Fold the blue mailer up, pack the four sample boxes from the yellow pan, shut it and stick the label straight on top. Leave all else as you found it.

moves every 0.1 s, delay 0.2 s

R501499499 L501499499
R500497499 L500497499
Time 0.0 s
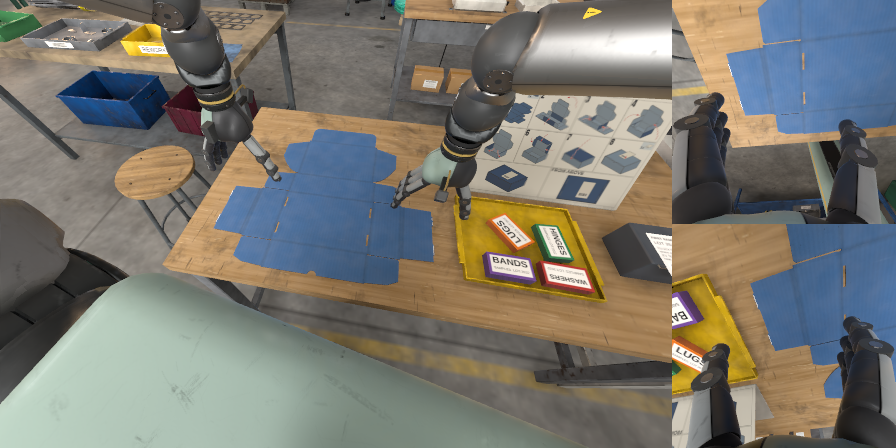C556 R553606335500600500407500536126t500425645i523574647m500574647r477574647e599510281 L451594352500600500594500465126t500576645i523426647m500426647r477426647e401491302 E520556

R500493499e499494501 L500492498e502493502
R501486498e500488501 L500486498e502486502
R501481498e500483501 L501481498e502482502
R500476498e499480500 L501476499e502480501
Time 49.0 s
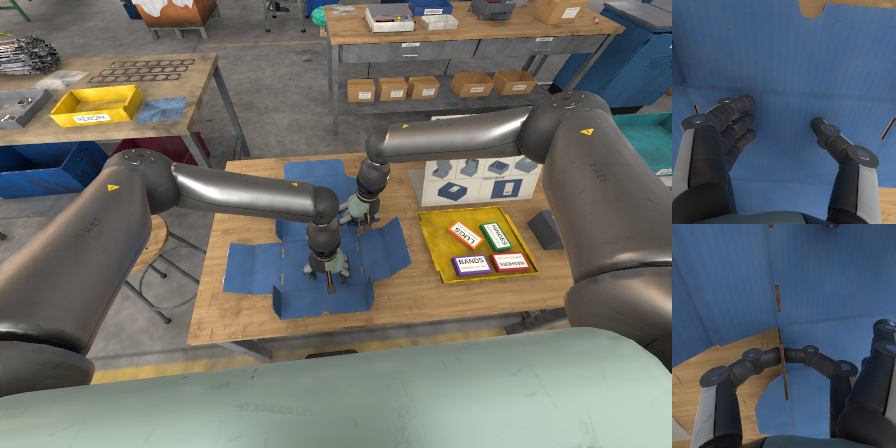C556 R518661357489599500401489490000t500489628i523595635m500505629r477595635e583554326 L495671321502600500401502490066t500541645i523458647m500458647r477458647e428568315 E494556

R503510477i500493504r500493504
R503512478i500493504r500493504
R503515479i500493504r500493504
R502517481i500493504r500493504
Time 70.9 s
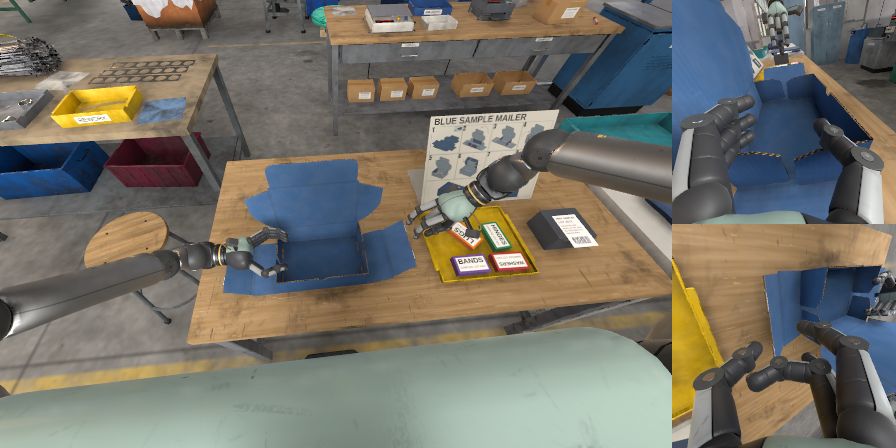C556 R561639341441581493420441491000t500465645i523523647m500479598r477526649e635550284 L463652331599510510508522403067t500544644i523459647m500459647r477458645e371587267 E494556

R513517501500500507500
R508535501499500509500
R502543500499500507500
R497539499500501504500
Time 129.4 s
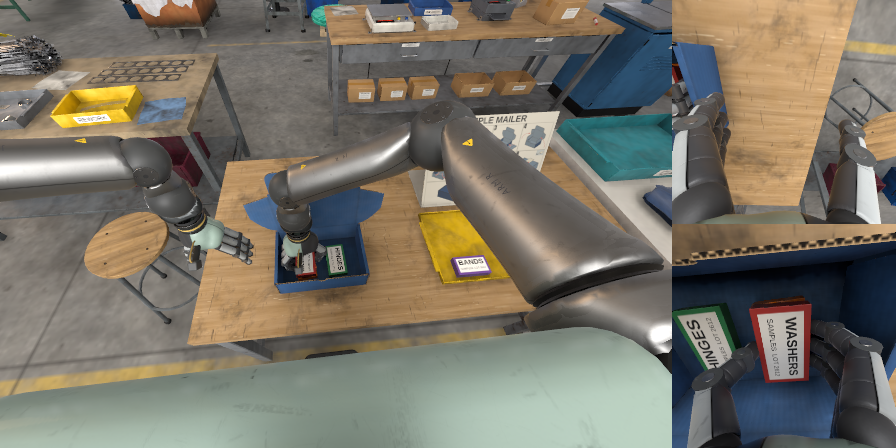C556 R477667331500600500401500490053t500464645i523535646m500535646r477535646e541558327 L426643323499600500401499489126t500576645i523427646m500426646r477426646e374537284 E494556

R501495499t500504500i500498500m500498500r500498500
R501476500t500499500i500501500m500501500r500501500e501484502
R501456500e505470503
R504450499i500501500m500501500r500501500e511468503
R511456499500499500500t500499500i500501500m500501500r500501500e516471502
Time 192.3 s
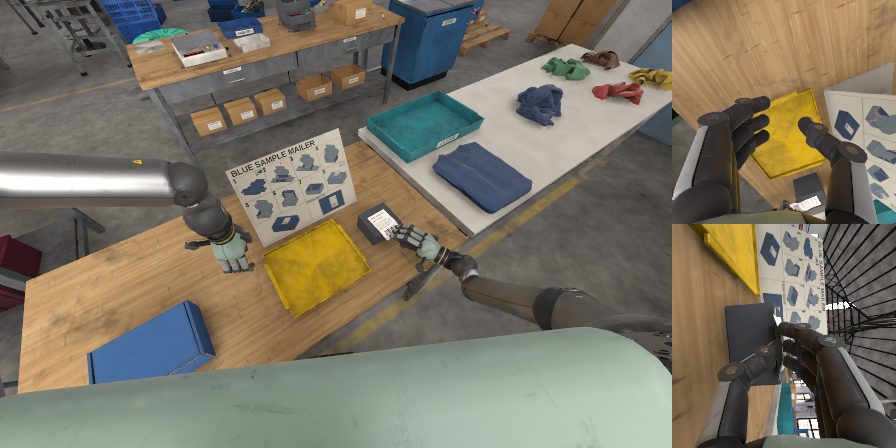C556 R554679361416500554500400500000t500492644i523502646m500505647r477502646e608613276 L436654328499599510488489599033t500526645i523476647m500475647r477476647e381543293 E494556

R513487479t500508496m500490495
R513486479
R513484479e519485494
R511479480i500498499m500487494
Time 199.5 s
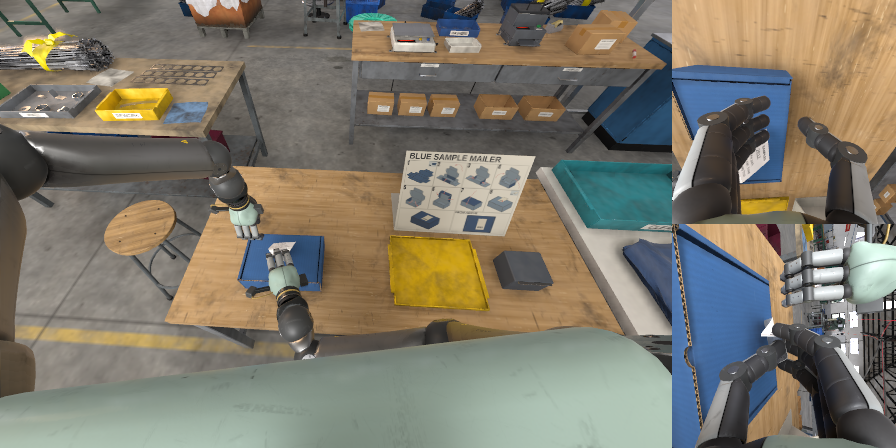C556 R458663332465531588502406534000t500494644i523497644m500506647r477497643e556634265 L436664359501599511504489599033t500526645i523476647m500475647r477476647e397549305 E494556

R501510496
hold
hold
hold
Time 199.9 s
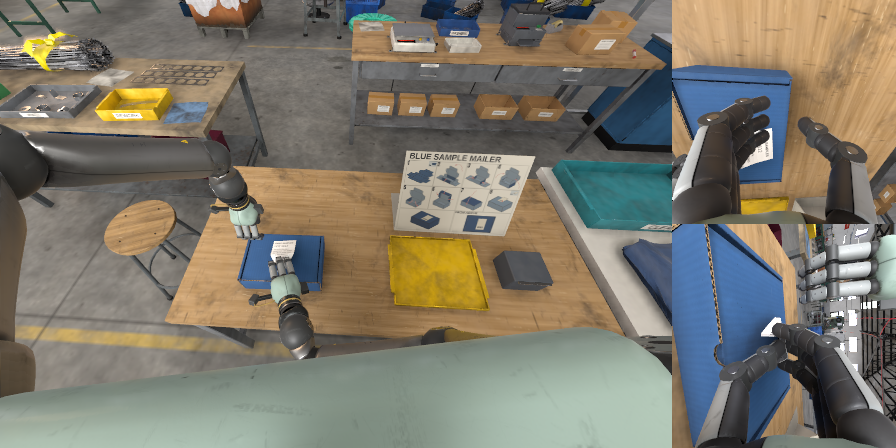C556 R458669330466531589502406534000t500494644i523497644m500506647r477497643e555634263 L436664359501599511504489599033t500526645i523476647m500475647r477476647e397550305 E494556

hold
hold
R502499500
hold
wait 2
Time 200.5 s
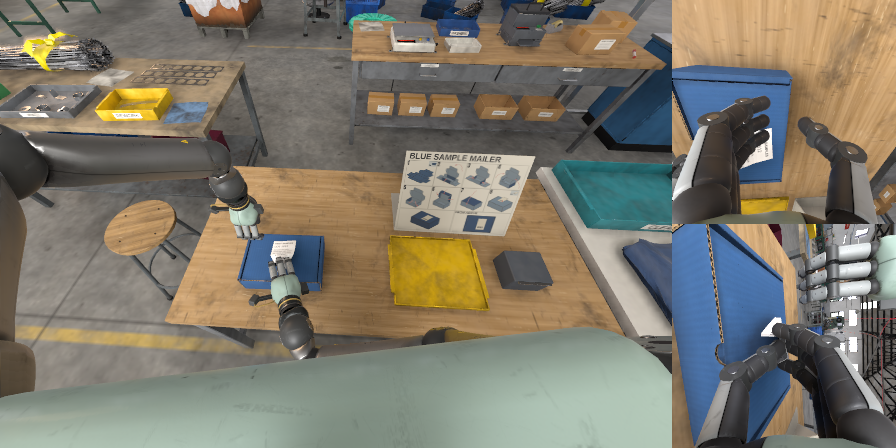C556 R458669330466531589502406534000t500494644i523497644m500506647r477497643e556634263 L436664359501599511504489599033t500526645i523476647m500475647r477476647e397550305 E494556

L513502500
R501499499500501501500 L524505500
R501498499500502501500e494500502 L529507500
R500498499500502500500 L528507500
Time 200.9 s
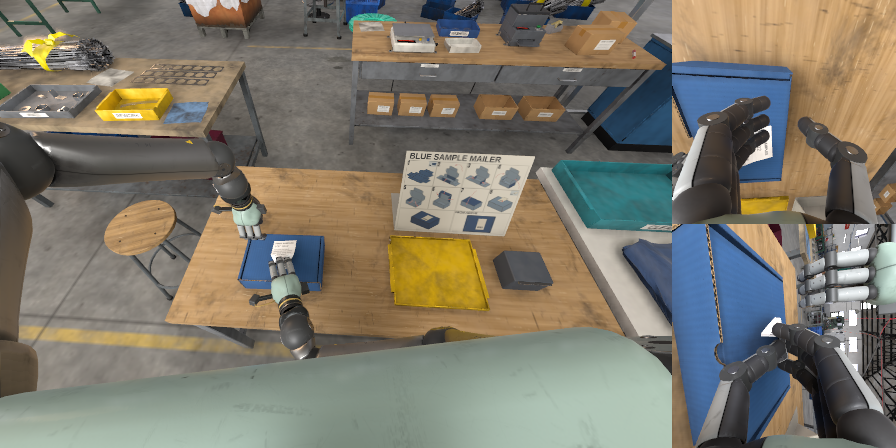C556 R458669330466531589503406534000t500494644i523497644m500506647r477497643e556634263 L441665359501599510504489599033t500526645i523476647m500475647r477476647e400551307 E494556

R499499499500502500500 L527507499
R500500499 L524507497
R500500499 L521507495
R501501499 L518507494
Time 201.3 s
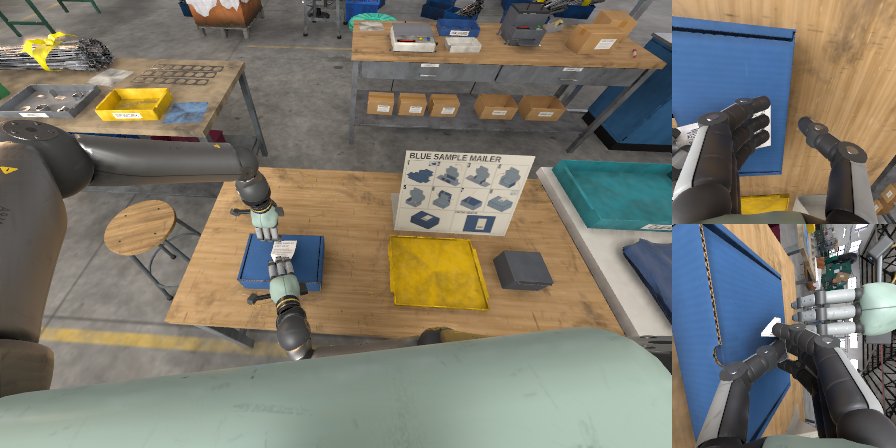C556 R458669330468531590504406534000t500494644i523497644m500506647r477497643e553634263 L452669359501599510504490599033t500526645i523476647m500475647r477476647e407554311 E494556

R501501499 L514507495
R501502499 L510508496
R500503499 L506509497
R500503499 L502509498
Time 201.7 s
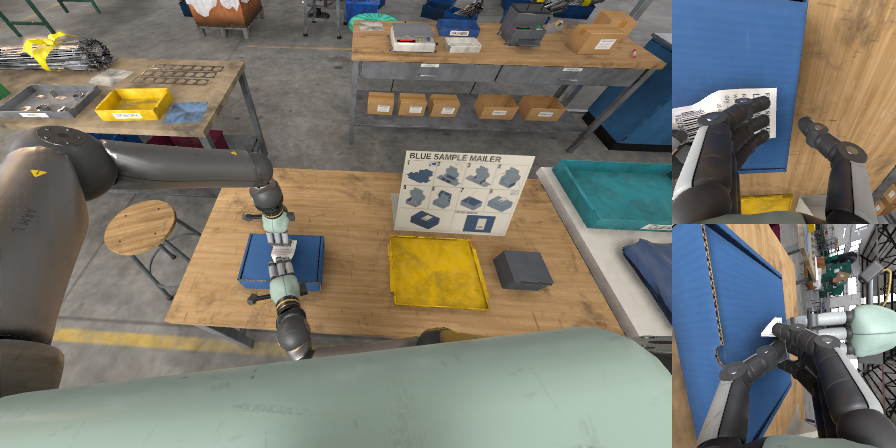C556 R458670330468531590504406534000t500494644i523497644m500506647r477497643e553634263 L458672357501599510504490599033t500526645i523476647m500475647r477476647e412558312 E494556

R501503499 L500509499
R501502499 L500509499
R501501499 Lr500499500
R500501499 Li500499500
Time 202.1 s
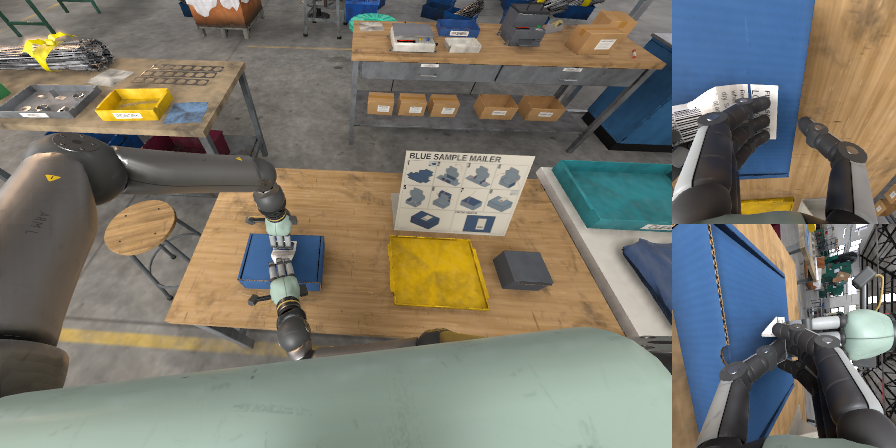C556 R458671330468531590504406534000t500494644i523497644m500506647r477497643e553634263 L459675358501599510503490599032t500526645i523476646m500476646r477477646e413560313 E494556

L500507500r500498501
Li500498501m500498501r500497501
Rt500504498m500487494
Rt500501499m500496498
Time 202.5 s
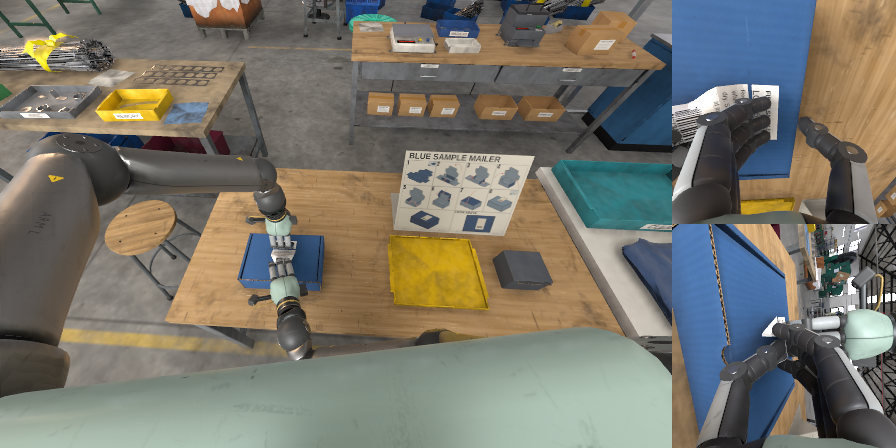C556 R458671330468531590504406534000t500494644i523497644m500507647r477497643e552634263 L459676358501600510504490599032t500526645i523477646m500476646r477477646e413560313 E494556

Rt500499500m500501500 Li500498502r500497502
Ri500501500r500501500 Lm500498502r500496502
Rt500498500i500502500r500502500 Li500497502
Rm500500499 Lm500498502
Rt500495500i500504500m500502499r500504500 Lr500496502
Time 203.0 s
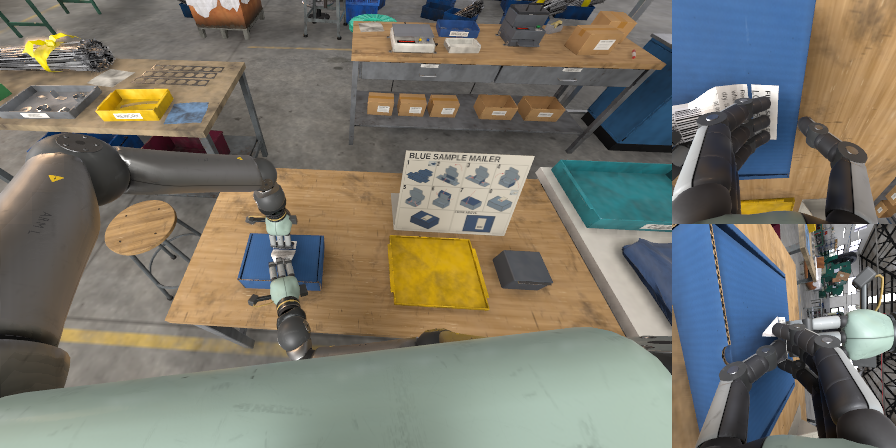C556 R458671330468531590504406534000t500494644i523497644m500509648r477497643e552634263 L459675358501600509504490599032t500526645i523476646m500476646r477477646e413560313 E494556

Rt500490501i500511502m500506499r500510502
Rt500484501i500516502m500509499r500515502 Lm500498501
Rt500481502i500515503r500515503
Rt500488502i500511502r500511502
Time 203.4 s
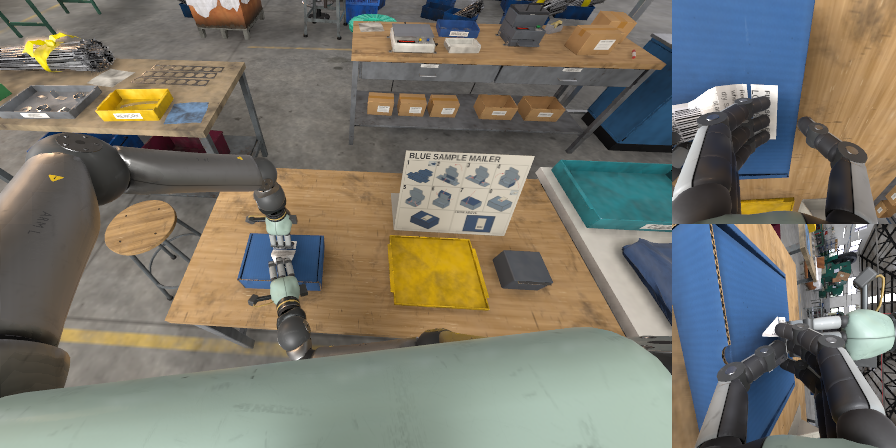C556 R458671330468531590504406534003t500491643i523504644m500512647r477504644e552634263 L459675358501600509504491599032t500526645i523476647m500476647r477476646e413560313 E494556

Rt500491501i500506501m500502500 Lr500495501
Rt500493501 Li500497501
hold
Rr500501500 Lr500495502
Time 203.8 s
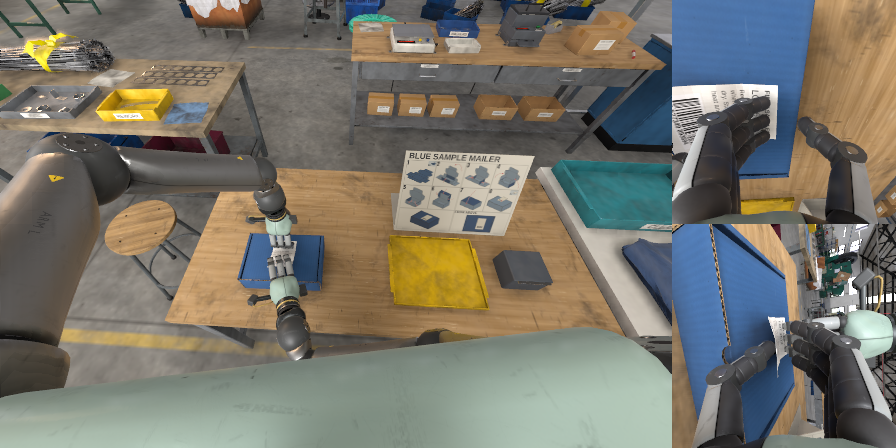C556 R457671330468531589504406534020t500480644i523517647m500518646r477517646e552634263 L459675358501600510504490599032t500526645i523476647m500476646r477476646e413560313 E494556

Rt500494501 Lm500498502
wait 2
R501502499
R501503493t500494502
R501503487
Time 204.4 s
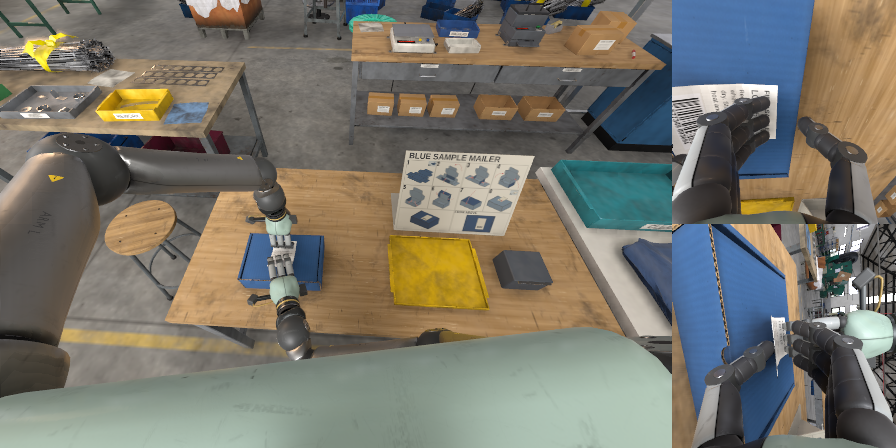C556 R457671330468532589504406535021t500479644i523518647m500518646r477518646e552634263 L459675358501600510504490599033t500526645i523475647m500475647r477476647e413560313 E494556

R501501482
R501499481e500503480
R507497486499499500500t500499500e510503484 Lm500498501
R516496492496498500500t500504499e522501497 Lr500495501
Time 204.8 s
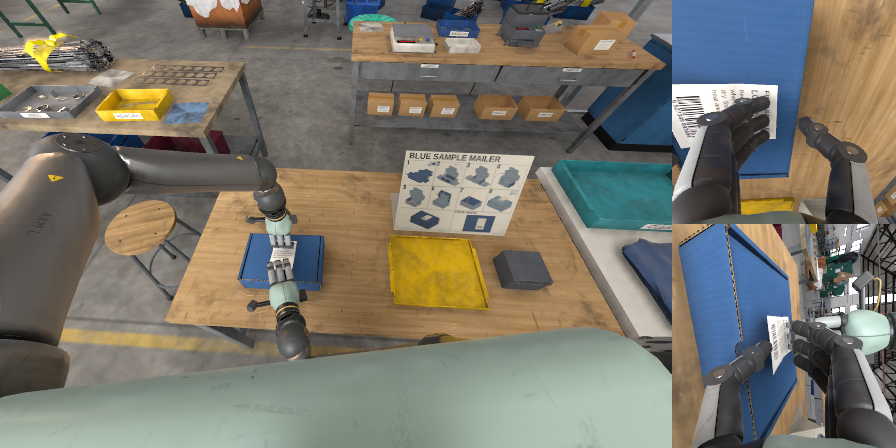C556 R458671324468532589504406535025t500475646i523518647m500518646r477518646e552635257 L459675358501600509504490599033t500526645i523475647m500475647r477476647e413560313 E494556

R528495500493497501500t500506499e538499508
R536494506491496501500e549495514 Lr500494501
R537494511491496501500e551491517
R532495514493496501500e544488517 Lr500494502
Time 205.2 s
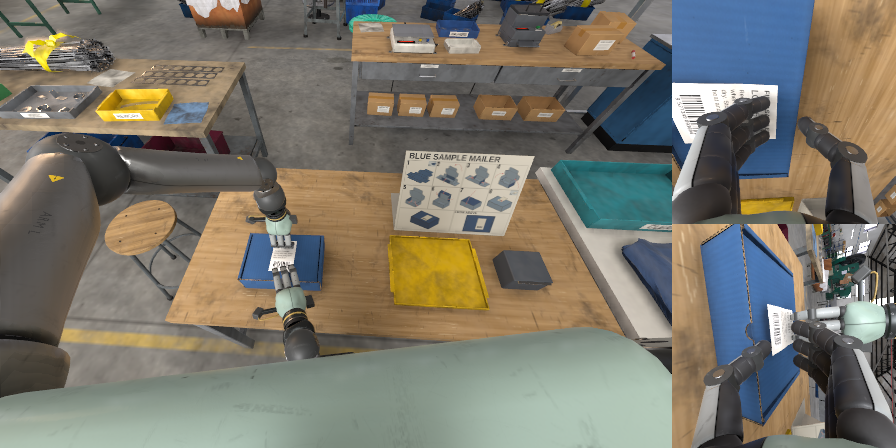C556 R466670322465538585503409542023t500478645i523518647m500518646r477518646e568635259 L459675358501600510503490599033t500526645i523476647m500475646r477476646e413560313 E494556

R523500520496498500500e532489516
R515505523e518492514
R508508519
R504509512
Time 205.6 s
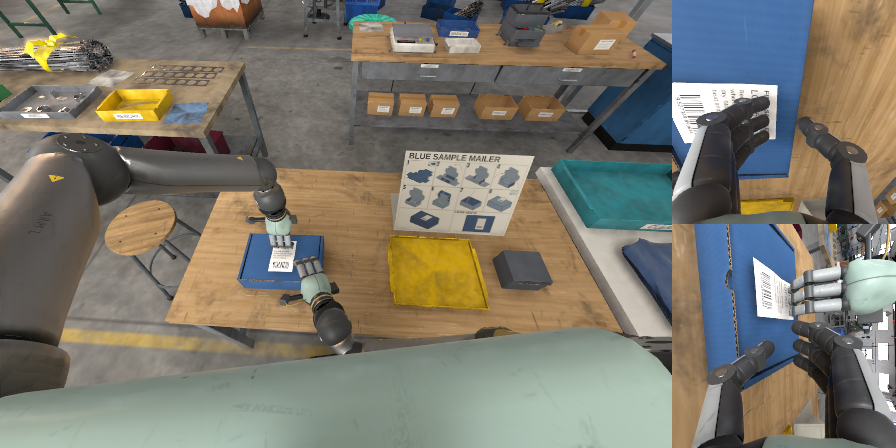C556 R478669329461545580502413550021t500480645i523518647m500518646r477518646e582631266 L458675358501600510504490599033t500526645i523475647m500475646r477475646e412560313 E494556

R502510505
R501510501
R500509499 Li500498501
hold
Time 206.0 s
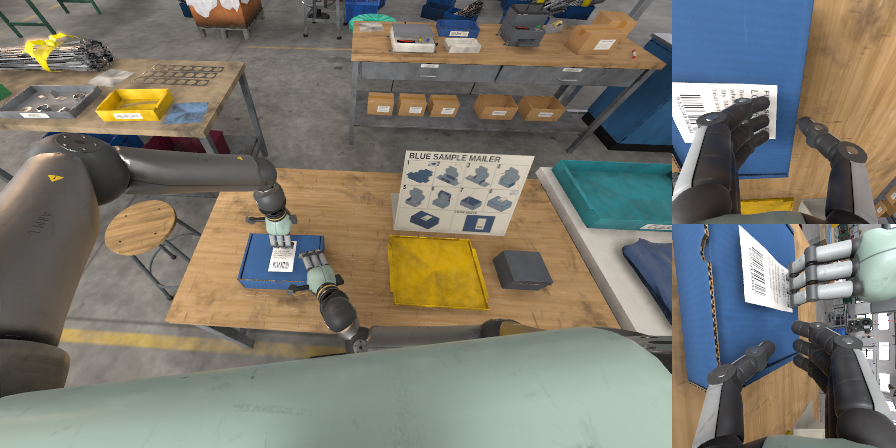C556 R480672334461545580502413550019t500481645i523518647m500518646r477518646e583630267 L458675358501600510504490599033t500526645i523475647m500475647r477475646e413560313 E494556

hold
R500507500t500495500
L500506498
Rt500494500 L500500498
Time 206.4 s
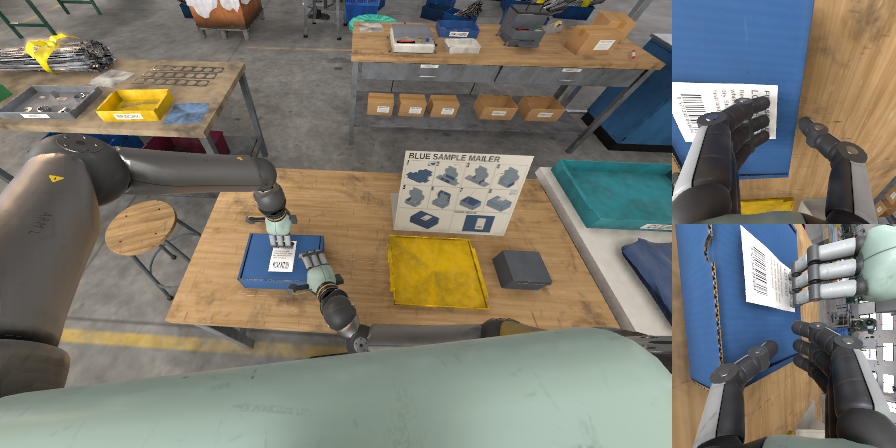C556 R480673334461547579501414552017t500484645i523518647m500518646r477518646e583630268 L458675358501600510504490599033t500526645i523475647m500475646r477476646e413560314 E494556

Rt500493500 L500493497
Rt500493501 L499492490i500499500m500499501
Rt500492501 L499495485i500501499m500501499r500501499
L499502487i500502499r500504498e497498499
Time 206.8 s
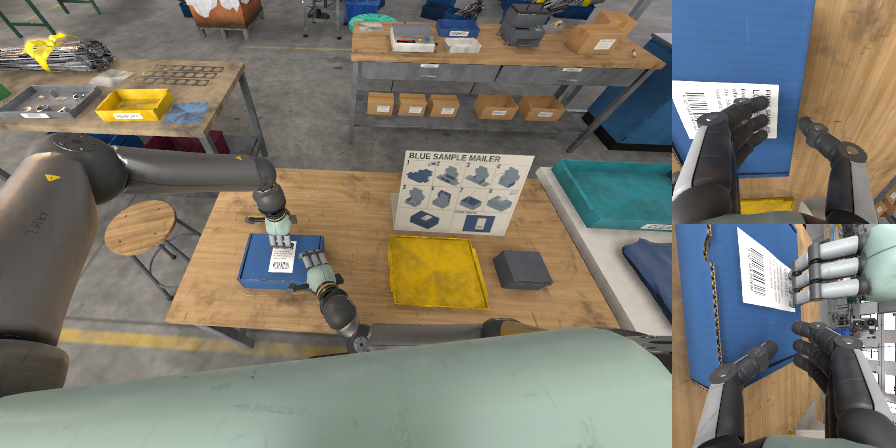C556 R480673333461548579501415552018t500483644i523518647m500518646r477518646e583630267 L459674357501599510504490599034t500526645i523474647m500474648r477471648e410558312 E494556

L500507493r500504499
Rt500493501 L501510497r500503499
Rt500493501 L500510499r500502500
Rt500493501 L500508499
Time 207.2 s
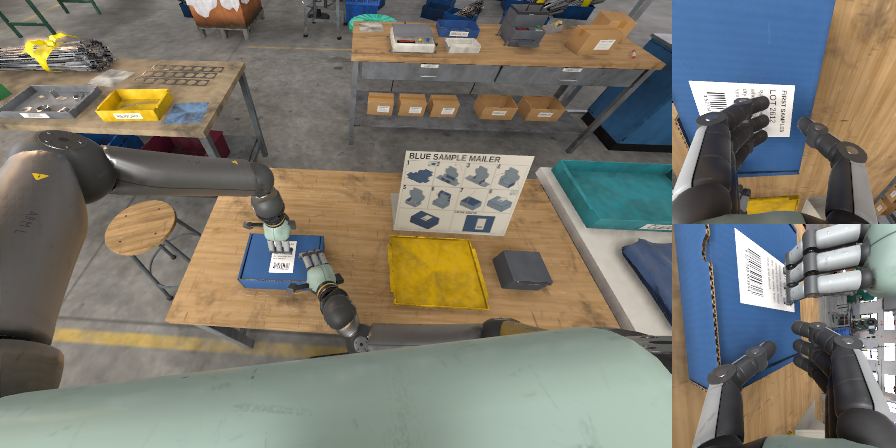C556 R480673334461547579501415552019t500481645i523518647m500518646r477518646e583630267 L458675352501599511504489599033t500526645i523475647m500475647r477474647e410559312 E494556

Rt500493501
Li500499501
L500506501i500498501
L500499501m500498502
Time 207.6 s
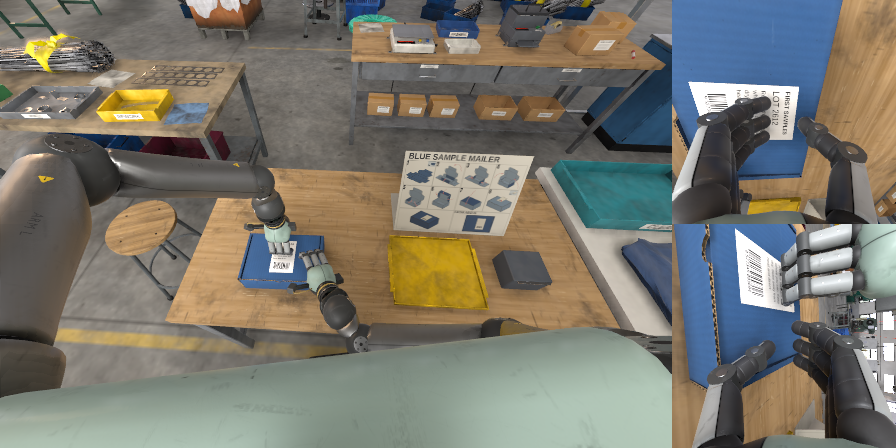C556 R480673334461547579501414552020t500481645i523518647m500518646r477518646e583630268 L458676353501600510504490599031t500526645i523477646m500477646r477476646e410559313 E494556

L500492499i500498502r500499502
L499491491i500499501m500499501
Rt500494500 L499495484r500500499
L499501486i500501499m500501499r500500499
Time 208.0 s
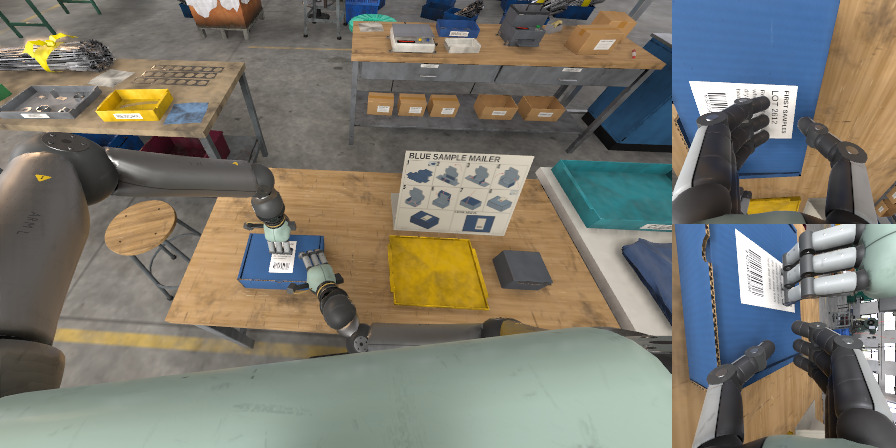C556 R480673333461548579501415552021t500480645i523518647m500518646r477518646e583630267 L458674351501599510504490599033t500526645i523475647m500475647r477475647e408558311 E494556

L500506493
L500510497
L500511499
L500507499
